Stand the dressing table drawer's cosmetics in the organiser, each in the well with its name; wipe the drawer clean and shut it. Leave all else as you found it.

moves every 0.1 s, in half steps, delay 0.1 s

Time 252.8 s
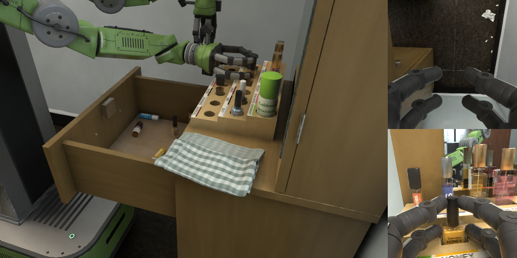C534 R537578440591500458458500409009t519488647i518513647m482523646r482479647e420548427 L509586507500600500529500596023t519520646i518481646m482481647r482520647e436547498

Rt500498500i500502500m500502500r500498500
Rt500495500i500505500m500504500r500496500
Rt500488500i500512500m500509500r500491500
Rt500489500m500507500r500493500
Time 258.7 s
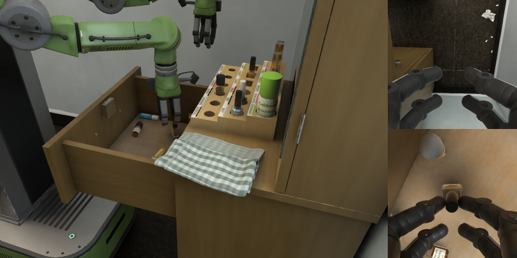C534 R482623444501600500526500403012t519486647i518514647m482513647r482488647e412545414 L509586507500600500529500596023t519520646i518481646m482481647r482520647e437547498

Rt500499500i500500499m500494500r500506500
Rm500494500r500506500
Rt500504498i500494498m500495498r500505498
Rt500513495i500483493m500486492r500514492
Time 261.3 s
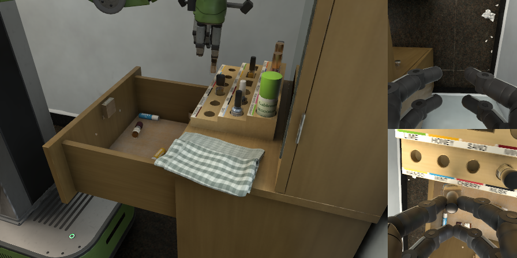C534 R511567437498598518485518403008t519488646i518512646m482506645r482495645e435518410 L509586507500600500529500596023t519520646i518481646m482481647r482520647e436547498

R586496467470522499500t499512495i500482493m500486493r500515493e580458521 Le504500501
R570506470480514496500t500514494i500480491m500483491r500517491
R549506474490508495500t500516493i500477489m500480490r500520489
R526506483t500518491i500475487m500478487r500522487
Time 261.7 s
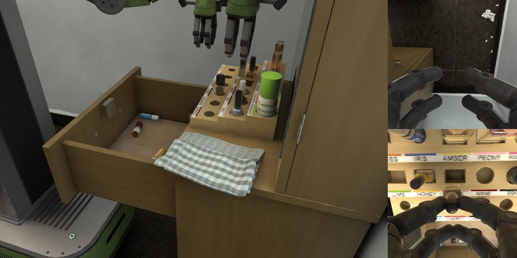C534 R528566430498600501470501404008t518488646i518512646m482506645r482495645e452507414 L510586507500600500529500596023t519520646i518481646m482481647r482520647e436548498

Rt500519490i500472485m500476486r500524485
Rt500517492i500476488m500479489r500521488
Rt500511496i500484493m500487494r500513494
Rt500508497i500487495m500490496r500510496
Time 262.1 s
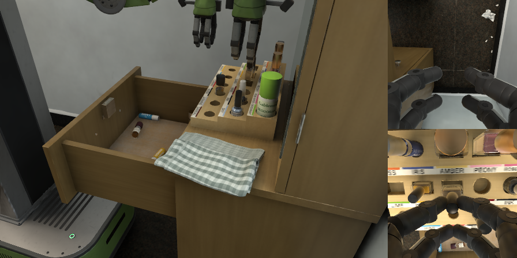C534 R531567429500600501470500405007t518489646i518512646m482506645r482495645e454505414 L509586507500600500529500596023t519520646i518481646m482481647r482520647e436548498

R497498499r500510495
Rt500510496
hold
R497502497
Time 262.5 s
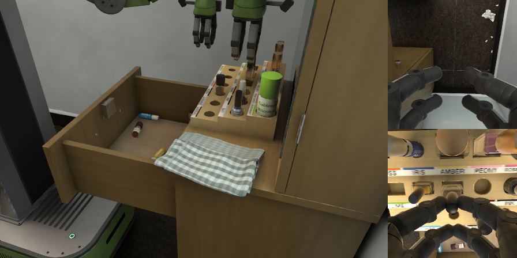C534 R531567429500600501470500405008t518488647i518512647m482506646r482495646e454506414 L509586507500600500529500596023t519520646i518481646m482481647r482520647e436548498

R497508497
R497510499
R496510499
R496510499
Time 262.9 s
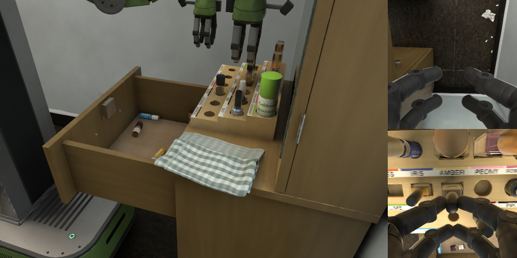C534 R531569429500600501470500405008t518488647i518512647m482506646r482495646e454506414 L509586507500600500529500596023t519520646i518481646m482481647r482520647e436548498

R495512497
R497510497
R497510499
R497508499
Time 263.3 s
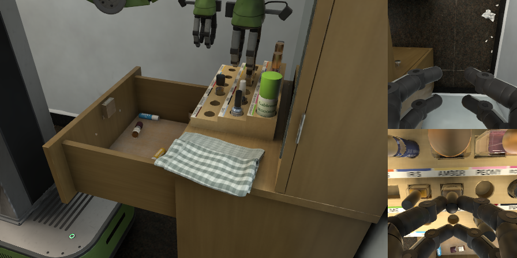C534 R531571428500600500470500405008t518488647i518512647m482506646r482495646e454508414 L509586507500600500529500596023t519520646i518481646m482481647r482520647e436548498

R496510499
R496508499
R496504499
hold
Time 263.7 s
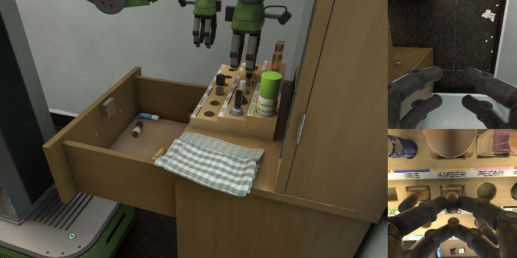C534 R531573429500600500470500405008t518488647i518512647m482506646r482495646e454509414 L509586507500600500529500596023t519520646i518481646m482481647r482520647e436548498

hold
Rt500506498i500491497m500493497r500507497
Rt500501499i500498499m500498499r500502499
Rt500499500i500501500m500501500r500499500
Rt500499500i500501500m500502500r500499500
Rt500498500i500502500m500502500r500498500
Rt500497500i500502500m500502500r500498500
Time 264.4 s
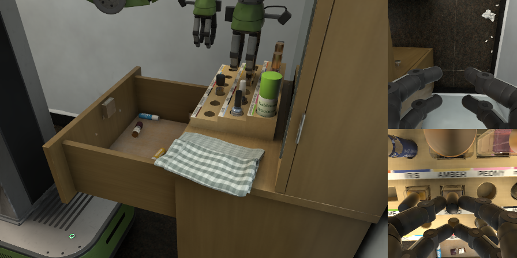C534 R531574429500600500470500405012t518486647i518514647m482508646r482493646e454509414 L509586507500600500529500596023t519520646i518481646m482481647r482520647e436548498

Rt500493500i500507500m500509500r500490500
Rt500496500i500505500m500509501r500490501
Ri500503500r500491501
Rm500504500
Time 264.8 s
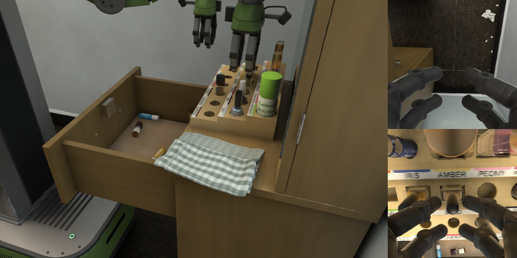C534 R531574429500600501470500405023t518481647i518520647m482516646r482485646e454509414 L509586507500600500529500596023t519520646i518481646m482481647r482520647e436548498

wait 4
Rr500499500
R495498497
hold
hold
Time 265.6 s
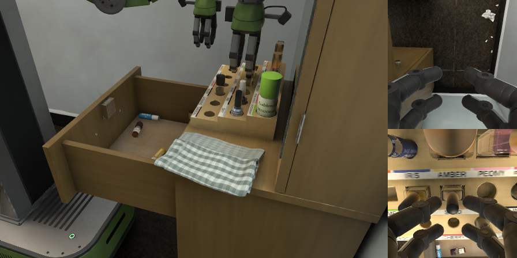C534 R531574429500600501470500405023t518481647i518520647m482518646r482481647e454509414 L509586507500600500529500596023t519520646i518481646m482481647r482520647e436548498

R493478498
R485462498498500501500
R456466495493506498500
R424482492487512498500
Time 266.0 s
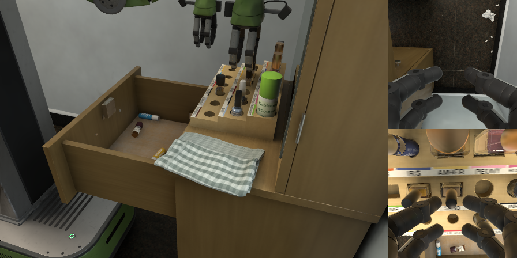C534 R530570428500600500470500405023t518481647i518520647m482518646r482481647e453508414 L509586507500600500529500596023t519520646i518481646m482481647r482520647e436548498

R402500489478522496500
R395514485466532492500
R395536479460538485500
R403550472459540482500i500499500
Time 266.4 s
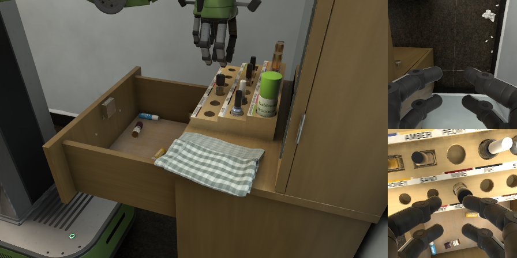C534 R512569426504599485456489411023t518481647i518520647m482518646r482481647e436520415 L509586507500600500529500596023t519520646i518481646m482481647r482520647e436547498

R413564464462538478500
R422572459466532473500
R433582454470528470500
R444586448473524469500
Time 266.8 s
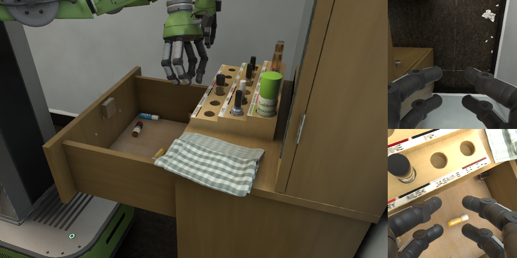C534 R495581418513590459432478430022t518481647i518519647m482518646r482481647e416535415 L509586507500600499529501596023t519520646i518481646m482481647r482520647e437547498

R457590444477522467500
R469592441478520465500
R478592438480516464500
R484590436483512467500
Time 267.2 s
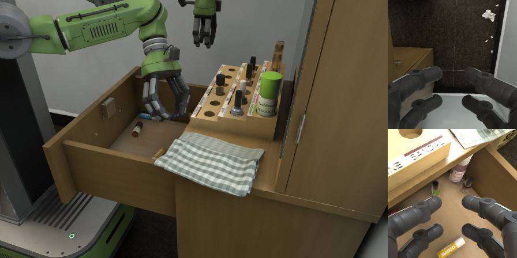C534 R486599407525577441417485446022t518481647i518519647m482518646r482481647e401550411 L509586507500600500529500596023t519520646i518481646m482481647r482520647e437548498

R488584435490508474500
R493576437494506481500
R494560447496504487500
R496542461
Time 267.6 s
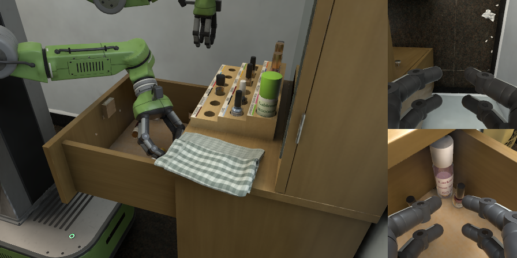C534 R484616393533566433412497453022t518481647i518519647m482518646r482481647e394558406 L509586507500600500529500596023t519520646i518481646m482481647r482520647e437548498

R498522480
R500508492
hold
hold
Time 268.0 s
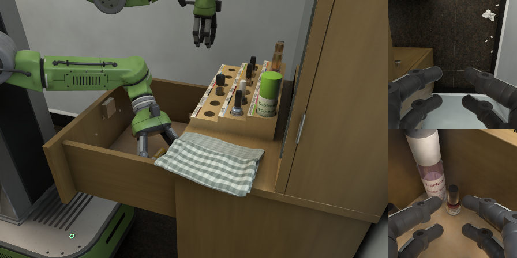C534 R484622388535564432411499454022t518481647i518519647m482518646r482481647e393560405 L509586507500600500529500596023t519520646i518481646m482481647r482520647e437548498

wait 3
R500498500
hold
hold
R499500498
R501506491499500498500t500499500i500501500m500501501r500499500
R503510484
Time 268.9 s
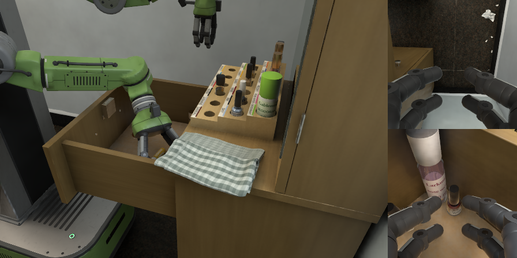C534 R485622387535564432411499454022t518481647i518519647m482519646r482481647e393560405 L509586507500600500529500596023t519520646i518481646m482481647r482520647e437548498

R504514480
R506516479
R504516480
R505512484
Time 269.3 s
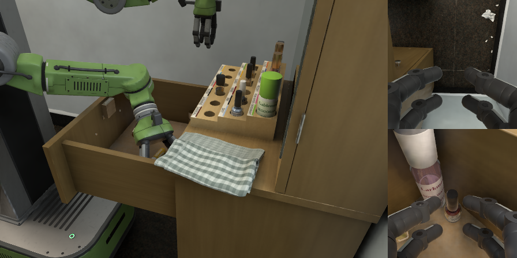C534 R486625384535564432411499454023t518480647i518520647m482520647r482480647e394561405 L509586507500600500529500596023t519520646i518481646m482481647r482520647e437548498

R503506491
hold
hold
Rt500504500i500497500m500496500r500504500
Rt500506500i500495500m500494500r500506500
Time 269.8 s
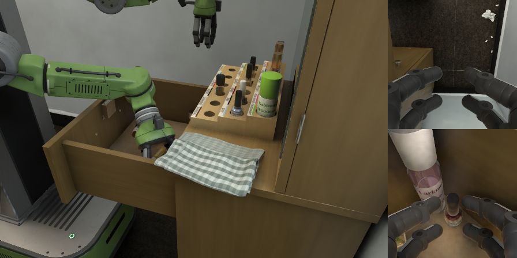C534 R487627382535564432411499454022t518480647i518518647m482520647r482480647e395561405 L509586508500600500529500596023t519520646i518481646m482481647r482520647e437548498

Rt500506500i500495500m500493500
R497500499t500506500i500495500m500493500r500506500
Rt500506500i500495500m500493500r500506500
Rt500501499i500500499m500493499r500506499
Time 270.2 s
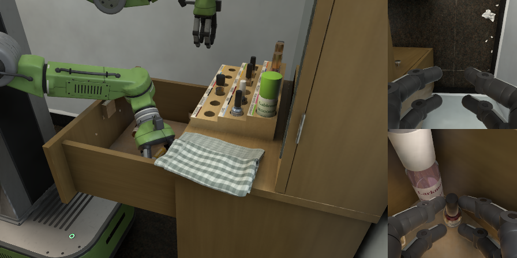C534 R487627382535564432411500454012t518486647i518514647m482513647r482486647e395561405 L509586507500600500529500596023t519520646i518481646m482481647r482520647e437548498

Rt500500499i500500499m500493499r500506499
Rr500506499
Rr500505500
Rt500508497i500489496m500490495r500509496
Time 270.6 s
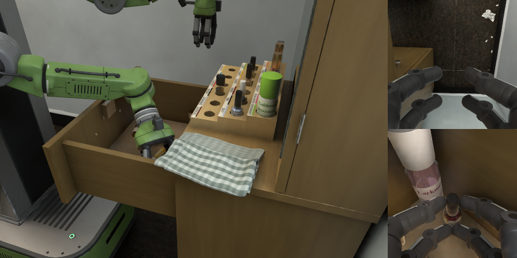C534 R487627382535564432411500454012t518486647i518515647m482506647r482493647e394561405 L509586507500600500529500596023t519520646i518481646m482481647r482520647e437548498

Rt500515494i500479491m500480489r500518490
Rt500520490i500472486m500473483r500525484
Ri500474486
Rt500519490i500474486
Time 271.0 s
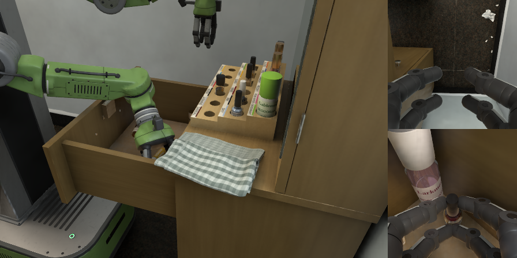C534 R487627382535564432411500454008t518489646i518512646m482505646r482495646e394561405 L509586507500600500529500596023t519520646i518481646m482481647r482520647e437548498

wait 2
R498480507
R497458518500498500500
R494432535498494501500
R492416547495490504500
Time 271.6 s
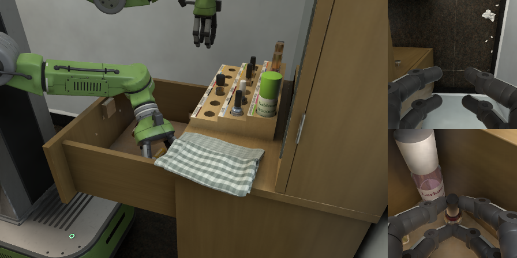C534 R486623384536564432412500453007t518489646i518512646m482505646r482495646e393560405 L509586507500600500529500596023t519520646i518481646m482481647r482520647e437548498

R493406552492486507500
R497404551488482510500
R500402548487478511500
R506400544487476511500
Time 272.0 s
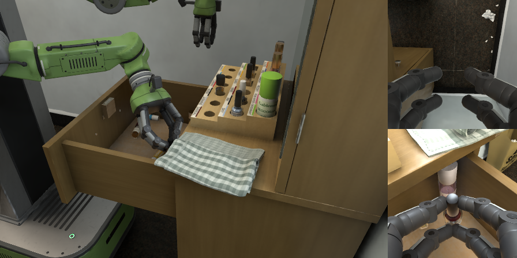C534 R485605394540562433417493444007t519489646i518512646m482505646r482495646e390557405 L509586507500600500529500596023t519520646i518481646m482481647r482520647e437548498

R515398539487476511500
R524400536487476511500
R539406532491474511500
R556416524496474508500
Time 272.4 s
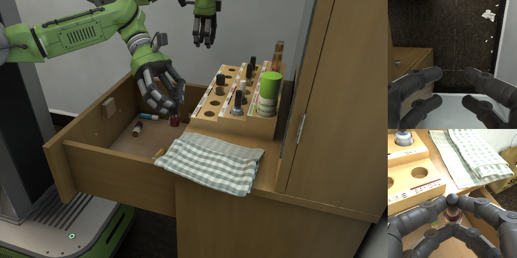C534 R489584403547559435429482432007t519489646i518512646m482505646r482495646e391552407 L509586507500600500529500596023t519520646i518481646m482481647r482520647e437548498

R573428519505472503500
R583442518511468501500
R592458519520462496500
R595476522524460490500
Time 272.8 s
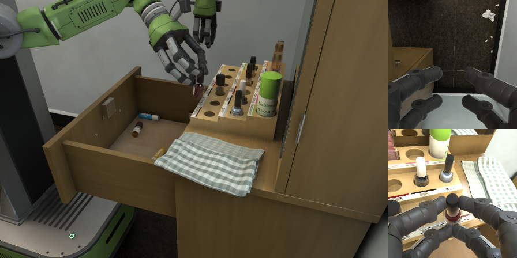C534 R503569408557562447445481419007t519489646i518512646m482505646r482495646e399547410 L509586507500600500529500596023t519520646i518481646m482481647r482520647e437548498

R590496526524464488500
R578512528520470490500
R555518522514480491500
R533518517509490495500
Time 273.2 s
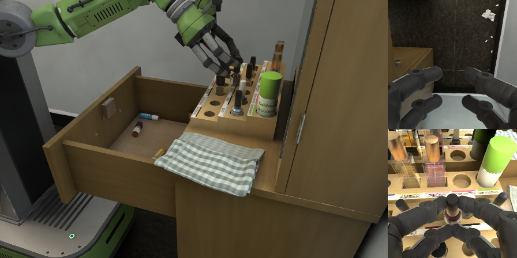C534 R523568414570565472466496406007t519489646i518512646m482505646r482495646e407546409 L509586507500600500529500596023t519520646i518481646m482481647r482520647e437548498

R513512508
hold
hold
hold
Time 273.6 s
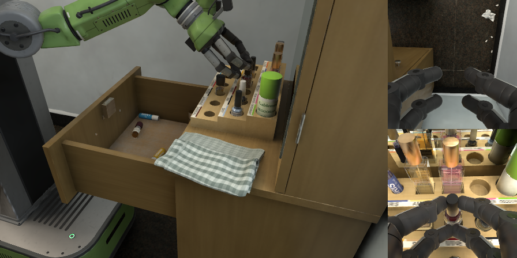C534 R528570417573565477470500405007t519489646i518512646m482505646r482495646e410547410 L509586507500600500529500596023t519520646i518481646m482481647r482520647e437548498

hold
hold
R497502499
R497506499
R497508499
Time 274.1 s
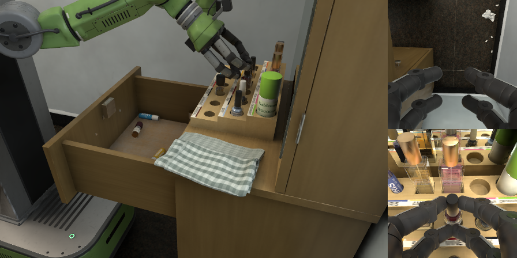C534 R528571417573565477470500405007t519489646i518512646m482505646r482495646e410547409 L509586507500600500529500596023t519520646i518481646m482481647r482520647e437548498

R497510499
R497510499
R497510499
R497510499
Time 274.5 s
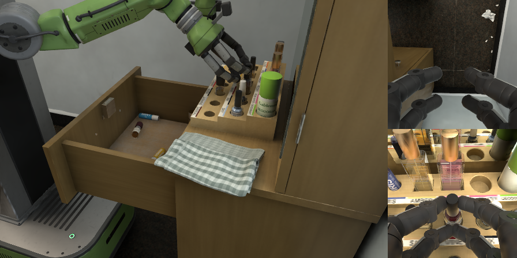C534 R528573417573565477470500405007t519489646i518512646m482505646r482495646e409548409 L509586507500600500529500596023t519520646i518481646m482481647r482520647e437548498

R496510499
R496510499
R497510499
R497510499
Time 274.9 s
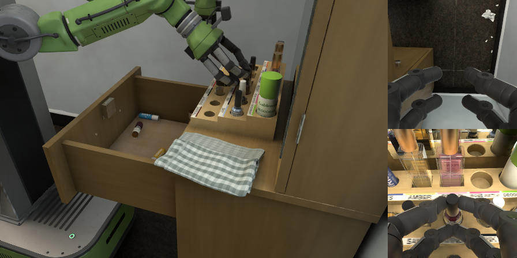C534 R527575417573565477470500405007t519489646i518512646m482505646r482495646e409548409 L509586507500600500529500596023t519520646i518481646m482481647r482520647e437548498

R497508499
hold
hold
Rt500515493i500479490m500479488r500520489
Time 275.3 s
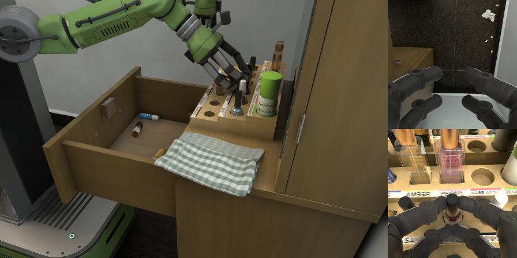C534 R527577417573565477470500405007t519489646i518512646m482505646r482495646e409549409 L509586507500600500529500596023t519520646i518481646m482481647r482520647e437548498

Rt500506497i500491497m500491496r500508496
Rt500499500i500501500m500501500r500499500
Rt500499500r500499500
Rt500499500i500502500m500502500r500499500
Rt500498500i500502500m500502500r500499500
Rt500495500i500505500m500506500r500495500
Rt500493500i500506500m500511500r500490500
Rt500496500i500504500
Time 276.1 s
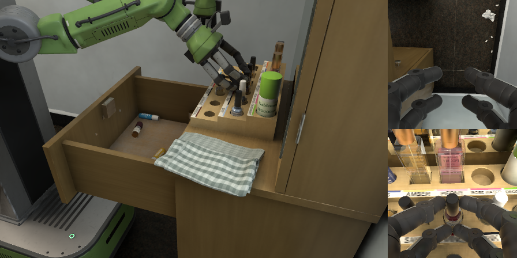C534 R527577417573565477470500405016t519485646i518516646m482508646r482491646e408549409 L509586507500600500529500596023t519520646i518481646m482481647r482520647e437548498

Rt500499500i500501500
Rr500497500
Rm500502500
hold
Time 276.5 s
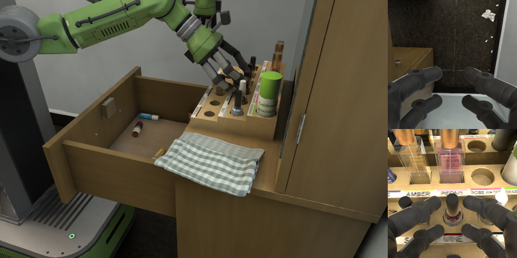C534 R527577417573565477470500405023t519481647i518519646m482519646r482482646e409549409 L509586507500600500529500596023t519520646i518481646m482481647r482520647e437548498

hold
R484484503t500496500i500504500m500504500r500495500
R473466507504502499500
R470448505515516495500
R475444500531530490500
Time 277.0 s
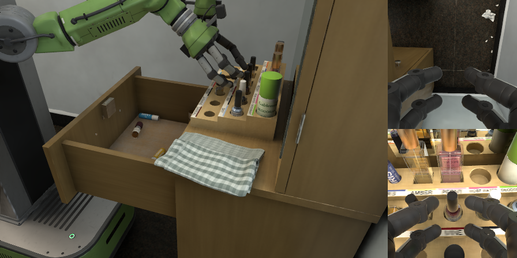C534 R524573418573565477469502405029t519477647i518522646m482522646r482478646e407549409 L509586507500600500529500596023t519520646i518481646m482481647r482520647e437548498

R473458500540540487500
R469480501544544486500
R465496503546546486500
R463504503546548486500
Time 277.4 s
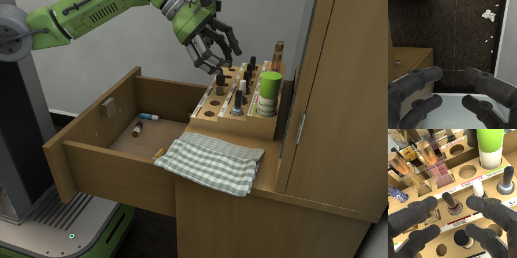C534 R517566418572565475443535426030t519477647i518523646m482523646r482477646e403549409 L509586507500600500529500596023t519520646i518481646m482481647r482520647e437548498

R462508506546548486500
R461512508543546484500
R461518508543546484500
R459522511545546484500
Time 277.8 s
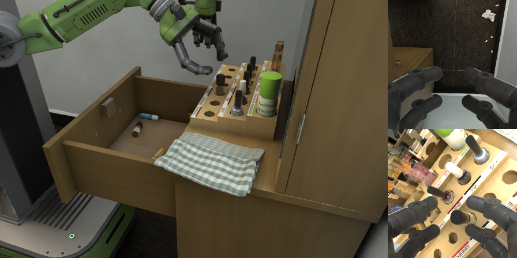C534 R511568419571565473430558458030t519477647i518523646m482523646r482477646e399552409 L509586507500600500529500596023t519520646i518481646m482481647r482520647e437548498

R457528511545548484500
R455532516543546484500
R454542521543546482500
R457550524545546482500
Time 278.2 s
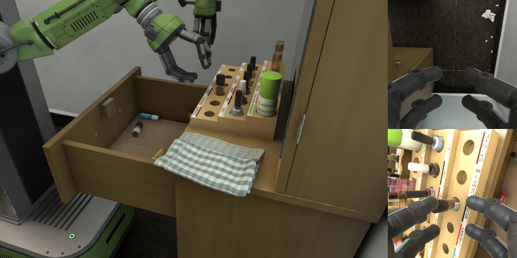C534 R501576423569566470433574509030t519477647i518523646m482523646r482477646e392556407 L509586507500600500529500596023t519520646i518481646m482481647r482520647e437548498

R460562527545546482500
R469570529545546484500
R483576524545546484500e494510500
R496574520547544483500
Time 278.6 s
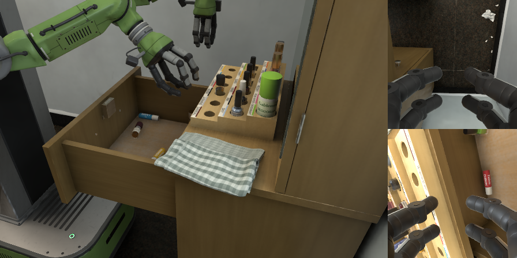C534 R495588428567567469450572547030t519477647i518523646m482523646r482477646e389560407 L509586507500600500529500596023t519520646i518481646m482481647r482520647e437548498

R504570513549544482500
R513566507549544482500
R520562502547544483500
R525560499547544483500
